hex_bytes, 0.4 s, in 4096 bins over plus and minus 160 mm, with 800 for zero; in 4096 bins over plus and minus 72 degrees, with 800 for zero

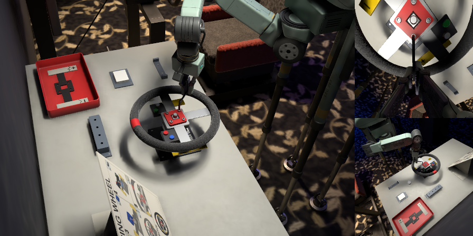R 66 838 956, 7 99 14, -90 0 43, 4. Base. Camera 1844, 3 71 70, 100 -4 0

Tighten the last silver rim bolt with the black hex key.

8686627F6889811B3DFFE800800800
